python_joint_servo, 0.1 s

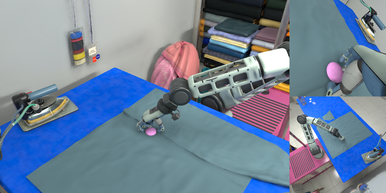R joints 100 -41 72 135 43 30 -1, 687 -157 3, 0 0 -100, 61 -79 1, 34, tips 13 7 93, 13 72 94, 5 37 61, -9 34 55, -18 33 50. Camera 1342 361 742, -63 -53 -56, -64 77 0
arm.servo_j([1.740, -0.718, 1.251, 2.350, 0.754, 0.526, -0.015])
arm.gripper.move(0.034)
arm.move_thumb(0.013, 0.007, 0.093)
arm.move_index(0.013, 0.072, 0.094)
arm.move_middle(0.005, 0.037, 0.061)
arm.move_ring(-0.009, 0.034, 0.055)
arm.move_little(-0.018, 0.033, 0.050)

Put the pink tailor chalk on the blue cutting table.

arm.servo_j([1.732, -0.722, 1.233, 2.343, 0.744, 0.543, -0.011])
arm.gripper.move(0.036)
arm.move_thumb(0.013, 0.005, 0.093)
arm.move_middle(0.005, 0.037, 0.062)
arm.move_little(-0.017, 0.033, 0.050)
